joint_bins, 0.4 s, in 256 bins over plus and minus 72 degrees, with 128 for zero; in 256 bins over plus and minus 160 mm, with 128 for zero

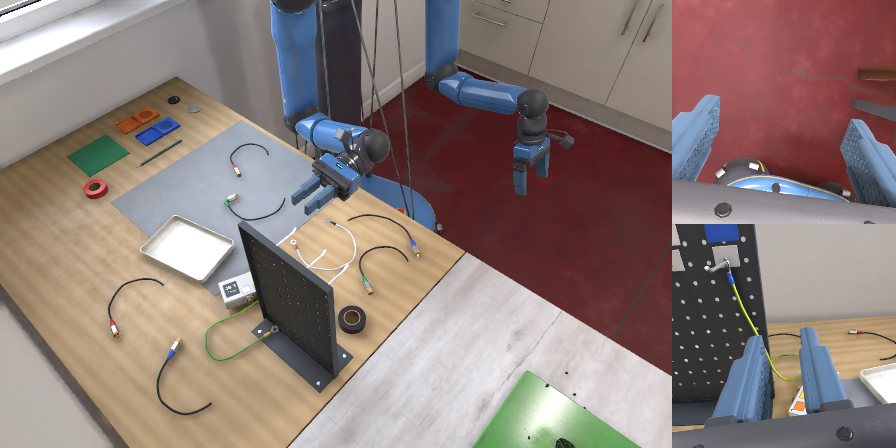R joints -4 -9 124 -85 -80 -122, 422 -411 962, 27 -96 -1, -96 -27 11, 26. L joints 3 1 110 1 -92 -172, 502 237 729, 31 1 -95, 18 -98 5, 94. Torso joints 563. Base. Camera 1057 -706 1700, -56 33 -76, 53 85 -3

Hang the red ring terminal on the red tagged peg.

129 118 145 159 122 150 72 128 128 128 128 128 128 255 128 128 128 128
